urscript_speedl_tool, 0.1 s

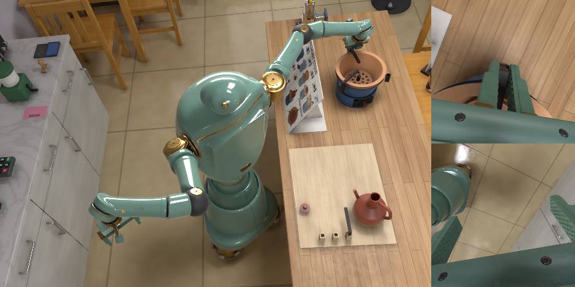R -492 1389 554, 0 100 0, -78 0 -62, 110. L 486 1618 1564, -9 92 38, 98 1 22, 12. Base. Camera 1821, -10 84 54, 99 12 0

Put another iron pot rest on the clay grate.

speedl(in_tool([0.000, 0.000, 0.000, 0.00, 0.00, 0.00]), a=5) # right
rq_move(0) # right
speedl(in_tool([-0.015, 0.000, 0.023, 0.00, 0.00, 0.00]), a=5) # left
rq_move(255) # left
set_base([0.000, 0.000, 0.00])
